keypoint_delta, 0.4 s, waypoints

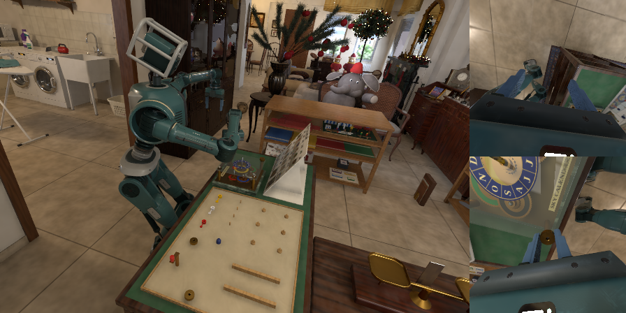R 35 608 1193, -1 100 2, -98 0 -21, 27. L -92 474 1522, 0 100 -1, 95 0 -31, 86. Base. Camera 714, 4 47 88, 100 -9 0

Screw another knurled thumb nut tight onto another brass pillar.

R501500500514500502485499495 L500500500
